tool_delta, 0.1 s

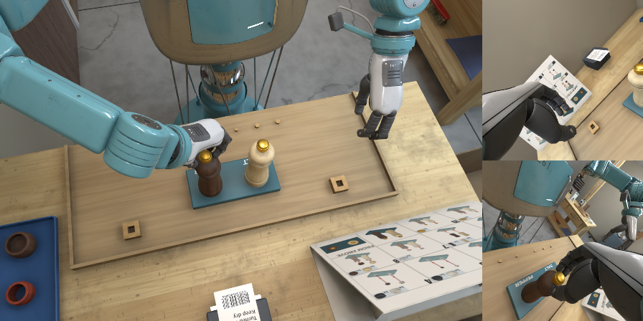R -48 615 284, -1 100 0, 79 1 61, 29, tips 15 25 124, 24 69 125, 6 69 126. L 249 571 342, 0 100 0, -13 0 99, 31, tips 15 -24 124, 24 -70 125, 7 -70 125. Base. Camera 819, 3 91 41, 100 -4 0

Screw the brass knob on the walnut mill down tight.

R500501501500500446499t500500500i500500500 L500500500500500500501t501500500i500500500m500500500 B500500500
